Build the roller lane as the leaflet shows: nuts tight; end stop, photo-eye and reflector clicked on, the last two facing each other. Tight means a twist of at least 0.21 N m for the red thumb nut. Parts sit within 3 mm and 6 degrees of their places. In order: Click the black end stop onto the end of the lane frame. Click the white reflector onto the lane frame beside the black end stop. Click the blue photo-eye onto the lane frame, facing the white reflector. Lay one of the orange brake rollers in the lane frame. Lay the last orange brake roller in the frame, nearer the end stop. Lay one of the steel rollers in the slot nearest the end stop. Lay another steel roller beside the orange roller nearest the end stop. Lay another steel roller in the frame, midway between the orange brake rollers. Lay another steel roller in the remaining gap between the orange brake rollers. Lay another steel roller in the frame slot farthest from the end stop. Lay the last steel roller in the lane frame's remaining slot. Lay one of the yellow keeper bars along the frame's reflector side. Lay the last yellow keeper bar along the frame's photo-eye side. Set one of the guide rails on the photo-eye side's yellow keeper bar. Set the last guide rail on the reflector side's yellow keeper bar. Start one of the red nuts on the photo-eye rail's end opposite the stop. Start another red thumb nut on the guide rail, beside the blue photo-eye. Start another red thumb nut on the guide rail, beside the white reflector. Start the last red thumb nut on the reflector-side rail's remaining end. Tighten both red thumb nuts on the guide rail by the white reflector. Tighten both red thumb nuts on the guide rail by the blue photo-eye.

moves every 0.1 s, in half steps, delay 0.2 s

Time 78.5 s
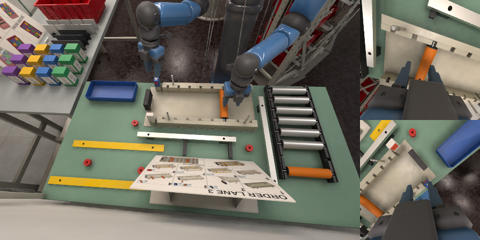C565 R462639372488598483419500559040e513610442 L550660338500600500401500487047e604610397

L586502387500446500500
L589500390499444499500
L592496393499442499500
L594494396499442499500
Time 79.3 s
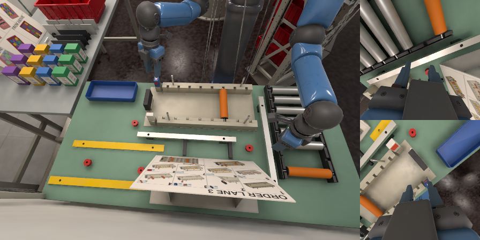C565 R462639372488598483419500559040e513610442 L591658291499600500446500416047e605603370

L602494416499438499500
L576520438499454499500
L547542462499472499500
L522538482499486499500
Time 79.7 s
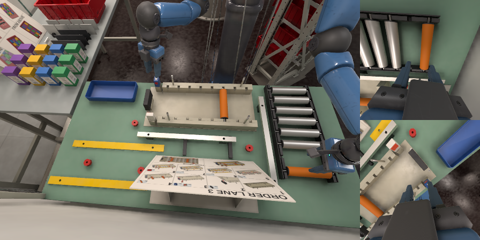C565 R462639372488598483419500559040e513610442 L612658274500600500486500401047e611595353

L507522496
L501510501
L500504503500500500500
L500500500
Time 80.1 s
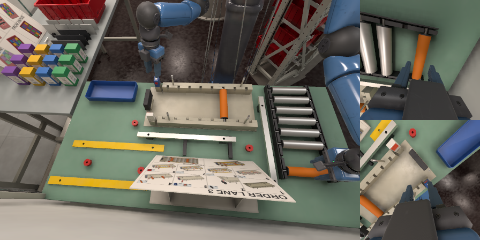C565 R462639372488598483419500559040e513610442 L615664271500600500492500400047e612592351

hold
L500504500
L500520500
L500536500
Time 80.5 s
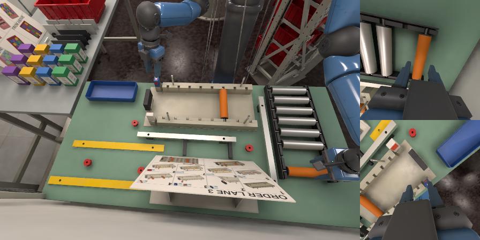C565 R462639372488598483419500559040e513610442 L615665271500600500492500400047e612592350

L500546500
L500550500
L500544500
L500534500
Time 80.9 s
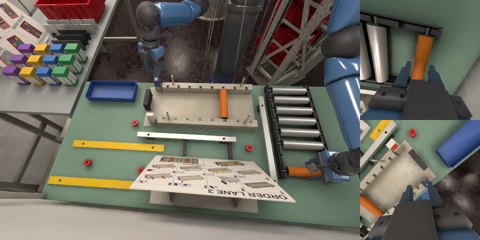C565 R462639372488598483419500559040e513610442 L615676272500600500492500400047e612590347

L500520500
hold
hold
hold
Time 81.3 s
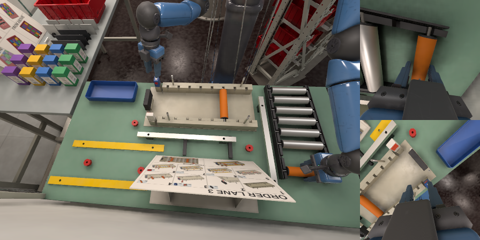C565 R462639372488598483419500559040e513610442 L615679271500600500492500400047e613587344

L500500503500500500478
hold
L500498500
hold
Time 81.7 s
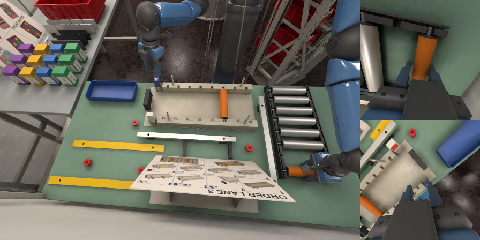C565 R462639372488598483419500559040e513610442 L615679271500600500492500400036e612588344

hold
hold
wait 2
L501472501
L498442504500502500500
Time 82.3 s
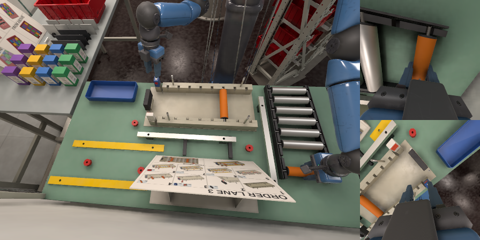C565 R462639372488598483419500559040e513610442 L615679271500600500492500400035e612587344

L482424519500510500500
L462422538500522500500
L437450561500536500500
L424484577501546501500
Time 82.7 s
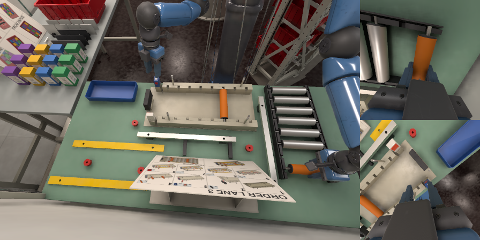C565 R462639372488598483419500559040e513610442 L612667274500600500487500401035e611596355

L435500566503540500500
L457498542501528499500
L478498520500514500500
hold
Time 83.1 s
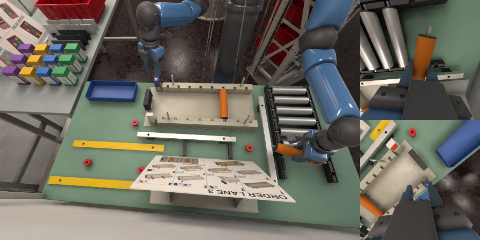C565 R462639372488598483419500559040e513610442 L598663288500600500459500409035e606603368

hold
hold
hold
B501494500
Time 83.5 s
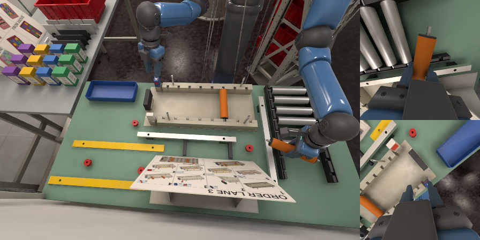C565 R462639372488598483419500559040e513610442 L597663289500600500455500411035e606603369

B502483500
B502471501
B503461501
B505453501
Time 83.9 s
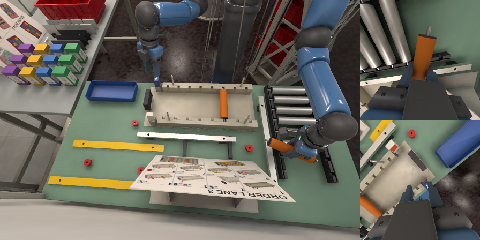C565 R459639372487598483419500559040e506610444 L593663290499600500455500411035e600603370

B505448501
B505445501
B505445501
B505448501
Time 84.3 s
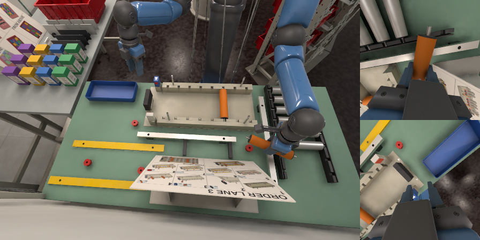C565 R436639376488598483419500558040e484610448 L571663294500600500456500410035e577603375

B504454501
B504462501
B503471501
B502482501
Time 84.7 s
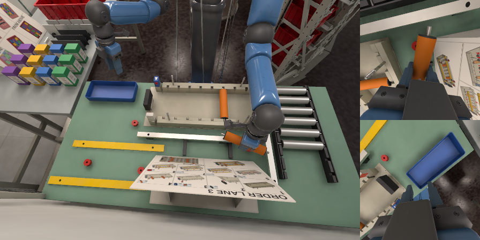C565 R414639380489598483419500558040e463610451 L549663298501600500456500410035e557603378

hold
hold
hold
hold
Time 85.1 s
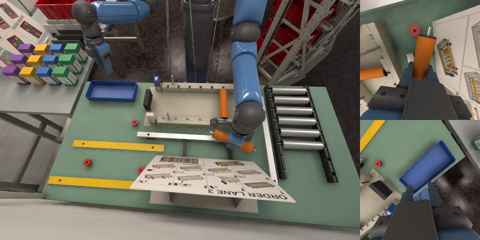C565 R407640381489598483418501558040e459610452 L542663300501600500456500410035e553603379

hold
hold
hold
hold
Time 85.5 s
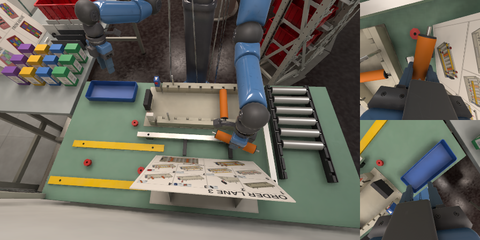C565 R409639380488598483418500558040e459610452 L544663299500600500456500410035e553603379

hold
L500498503500502500500
L484492518500510500500
L462484538500522500500
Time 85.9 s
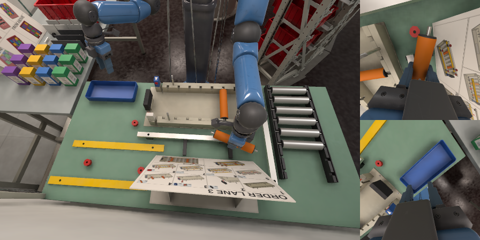C565 R408639381488598483418500558040e459610452 L543663299500600500456500410035e552603379

L437476561500536500500
L419472578500548500500
L412470587500552500500
L412468590501554501500
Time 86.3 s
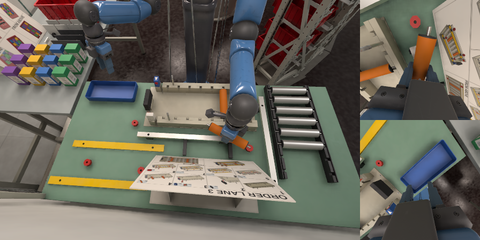C565 R408639380488598483418500558040e459610452 L533659309500600499438500422035e550606389

L412468590503554500500
L411468589503554500500
L408468589501556501500
L408470589501556501500
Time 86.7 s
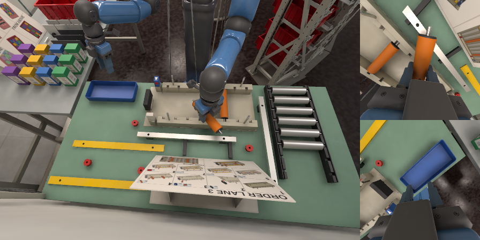C565 R409639381488598483418500558040e459610452 L513652329501600499411500454035e548609400

L408474589501554501500
L413488586501552501500
L441538560503536500500
L469584531503518500500
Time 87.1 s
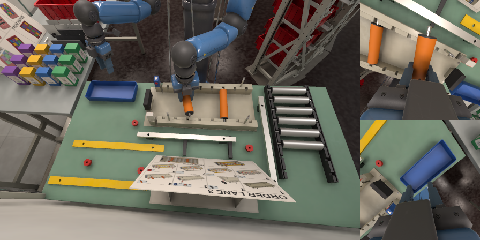C565 R408639381488598483418500558040e459610452 L492647348500600499400500494035e546609404

L488590511501508501500
L497572503
L500544500
L500520500
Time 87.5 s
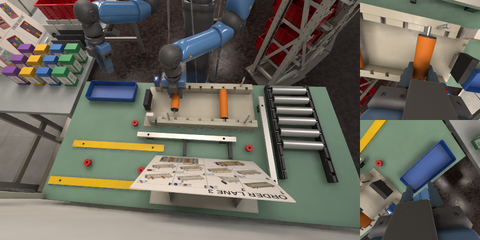C565 R408639381488598483418500558040e459610452 L486663355500600500400500508035e547609406

L500506500
hold
hold
hold
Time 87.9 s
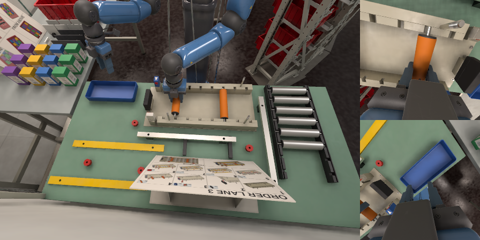C565 R408639381488598483418500558040e459610452 L486667355500600500400500508035e547609406

L500512500
L500524500499498499500
L500526500
L500522500
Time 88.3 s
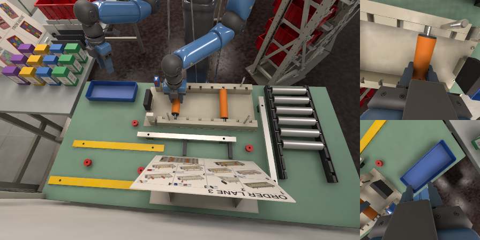C565 R408639381488598483418500558040e459610452 L486670355500600500400500507035e547609406

L500520500
L500518500
L500512500499500501500
L500502500
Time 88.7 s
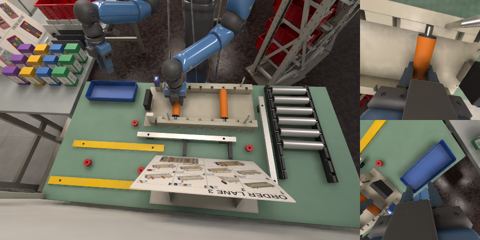C565 R408639381488598483418500558040e459610452 L486675355501600500400501507035e546609406

hold
hold
L500500500500500500514
L501500499500500500512
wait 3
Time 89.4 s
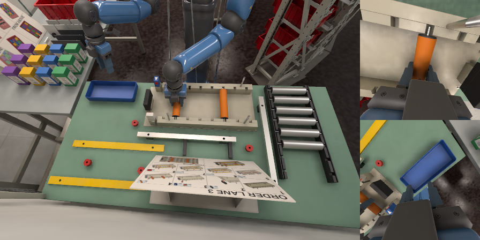C565 R408639381488598483418500558040e459610452 L486676354500600500400500508035e547609406

hold
hold
hold
L501472501
L504444499500498500500
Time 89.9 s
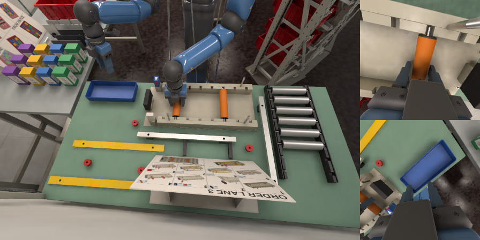C565 R408639381488598483418500558040e459610452 L486676354500600500400500507047e547609406

L527428488500490500500
L559422475500480500500
L588436462500470500500
L609456453500462500500
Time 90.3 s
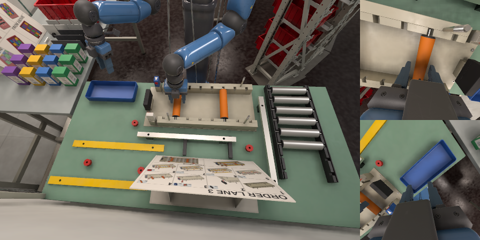C565 R408639381488598483418500558040e459610452 L490663353500600499400500502047e550610408

L619472449501460499500
L621480448501458499500
L621484448500458497500
L621484448500458497500
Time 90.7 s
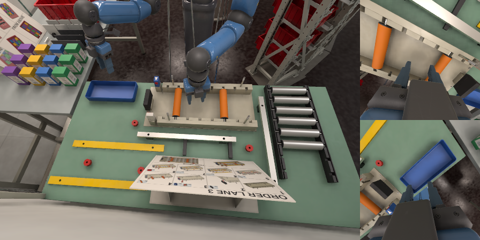C565 R409639381488598483418500558040e459610452 L514654342499600500403499474047e555610411

L621488448499458499500
L622490446499458499500
L624494448500458497500
L624496448500458497500
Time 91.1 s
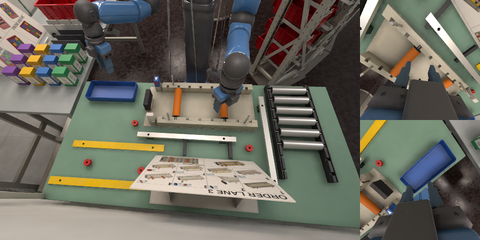C565 R408639381488598483418500558040e459610452 L541651331499600500417499445047e556610407

L624498445499458499500
L624502445500458500500
L622504446501456499500
L624506448500456497500
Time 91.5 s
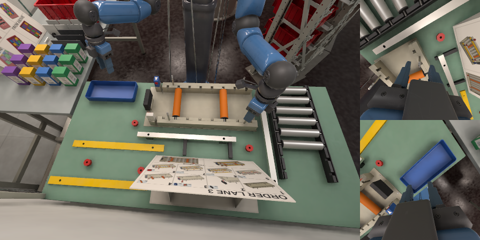C565 R408639381488598483418500558040e459610452 L568650320499600500438499421047e560608396

L624510448499458499500
L622514446499458499500
L618522448500460497500
L609534453500462497500
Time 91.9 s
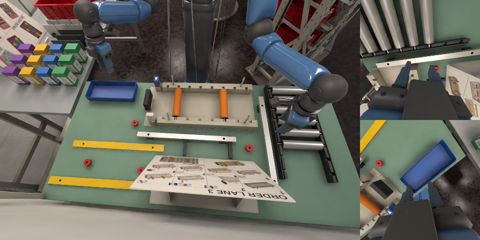C565 R408639381488598483418500558040e459610452 L595652309499600500467500406047e570603381

L580544466499472499500
L547548480499484499500
L520536492
L504520499499498499500
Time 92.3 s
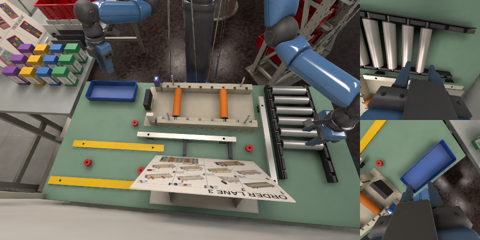C565 R409639380488598483418500558040e459610452 L616661300499600501490501400047e580595370

hold
L500502500
hold
hold
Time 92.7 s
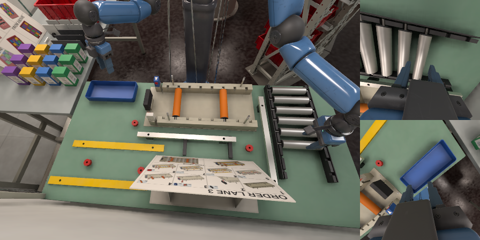C565 R408639381488598483418500558040e459610452 L617664300500600500492500400047e580595370

L500518497
L500538497
L499546499
L500548500
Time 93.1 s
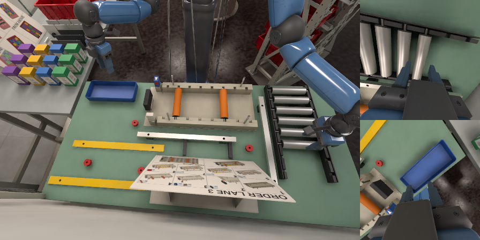C565 R408639381488598483418500558040e459610452 L617668299500600500492500400047e581594368

L500544500
L500536500
L500520500
hold
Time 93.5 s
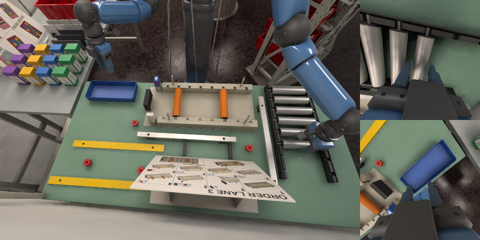C565 R408639381488598483418500558040e459610452 L617678299500600500492500400047e583591365

hold
hold
hold
L500500500500500500478
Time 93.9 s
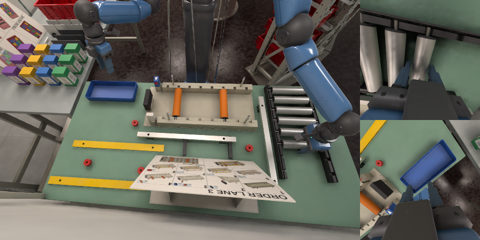C565 R408639381488598483418500558040e459610452 L617679299500600500492500400047e583591365

hold
hold
hold
hold
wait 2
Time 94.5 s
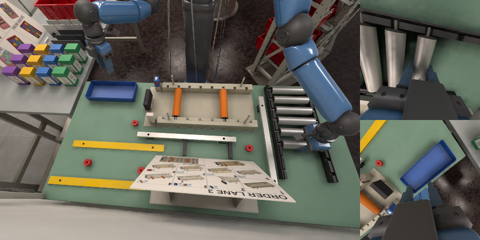C565 R408639381488598483418500558040e459610452 L617680299500600500492500400035e583591365

hold
L501472501
L498442504
L482424516500506500500
L464418531501512501500
L442432552500518503500
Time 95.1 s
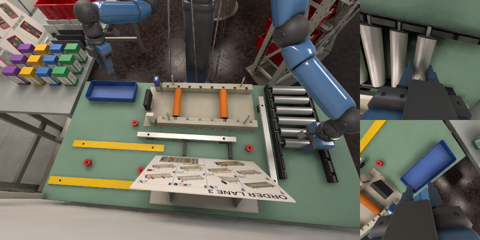C565 R409639380488598483418500558040e459610452 L617671300500600500492500400035e580596371

L417454575501526504500
L402476589501530504500
L396486591501532504500
L393490591501534504500
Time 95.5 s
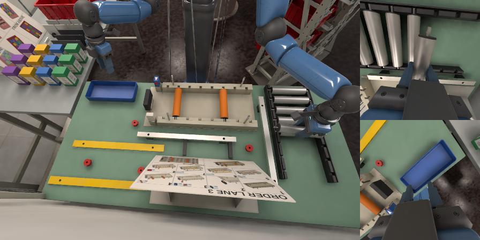C565 R408639381488598483418500558040e459610452 L602658313498600500475499403035e568606389

L392492587501534504500
L388492582501534504500
L384490578501536504500
L381488572500538506500
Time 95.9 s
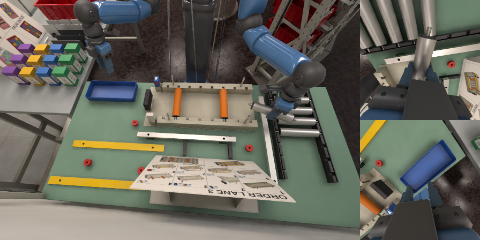C565 R408639381488598483418500558040e459610452 L578656332496600500452498412035e558610410

L380486568500538506500
L378486559500538506500
L374484552498538504500
L370482545498540504500
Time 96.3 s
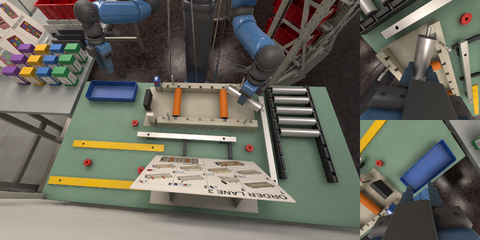C565 R408639381488598483418500558040e459610452 L551653347494600501429497430035e558610426

L367482536498542504500
L366480526497542503500
L365480516497542500500
L362480508499542499500
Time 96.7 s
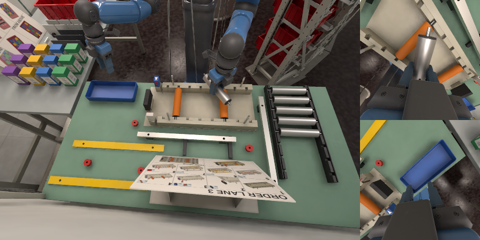C565 R409639381488598483418500558040e459610452 L523649356494600501411495455035e562610423

L361478501497542497500
L363482497496542496500
L363492494499542496500
L388528495499534496500
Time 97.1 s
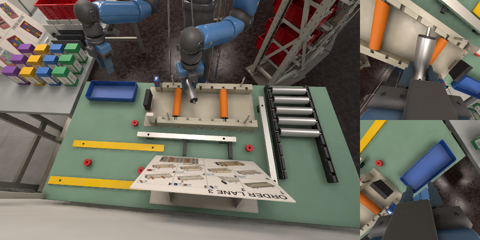C565 R408639381488598483418500558040e459610452 L493645357497600500401497485035e548610407

L428576496499522499500
L465596497500512500500
L489586500
L499562501
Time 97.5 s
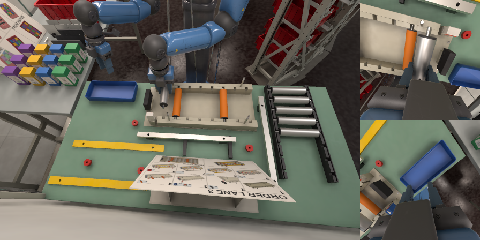C565 R408639381488598483418500558040e459610452 L472656355501600500400501507035e537607401

L500534500
L500514500
hold
hold
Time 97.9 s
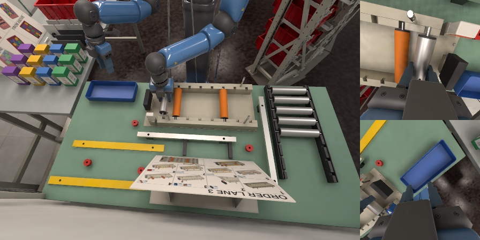C565 R409639381488598483418500558040e459610452 L472667355500600500400500508035e537607401

hold
L500500500
L500512500
L499522501
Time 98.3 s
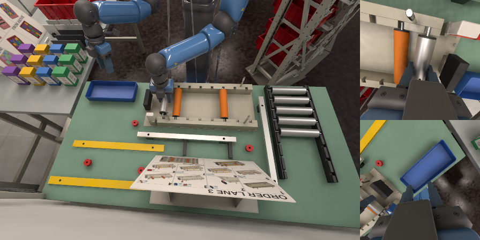C565 R408639381488598483418500558040e459610452 L472668355500600500400500508035e537607401

L499526501
L497524500
L500522500
L500518500
